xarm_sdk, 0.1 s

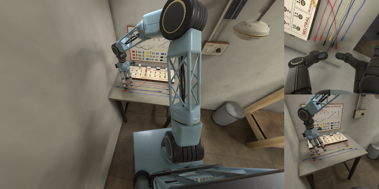R 683 266 165, 2 -3 -100, -99 -13 -1, 20, tips 0 -23 158, 30 125 157, 0 21 160, -30 125 157. Base. Camera 12 195 787, 58 -7 -81, -12 -99 0
arm.set_servo_cartesian([682.9, 266.1, 165.2, -179.1, -2.0, -82.8])
arm.set_gripper_position(114)
arm.move_thumb(0.0, -22.8, 157.6)
arm.move_index(30.3, 124.9, 156.6)
arm.move_middle(0.0, 20.9, 160.0)
arm.move_ring(-30.3, 124.7, 157.0)
base.move(0.0, 0.0, 0.0)

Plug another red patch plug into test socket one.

arm.set_servo_cartesian([651.7, 292.9, 116.5, -182.1, -0.5, -80.4])
arm.move_thumb(0.0, -22.7, 157.7)
arm.move_ring(-30.3, 125.6, 156.6)
